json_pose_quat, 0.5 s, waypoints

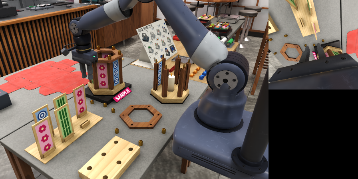R 632 49 205, 0 -1 -100, 100 0 0, 28. Base. Camera -20 666 628, 47 -73 -49, -84 -54 -1
{"arm": {"position": [0.632, 0.049, 0.205], "rotation": [0.001, 0.708, 0.706, -0.002], "gripper": 0.028}, "base": [0.000, 0.000, 0.000]}

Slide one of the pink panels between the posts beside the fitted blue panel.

{"arm": {"position": [0.654, 0.094, 0.187], "rotation": [0.001, 0.710, 0.705, 0.001]}}
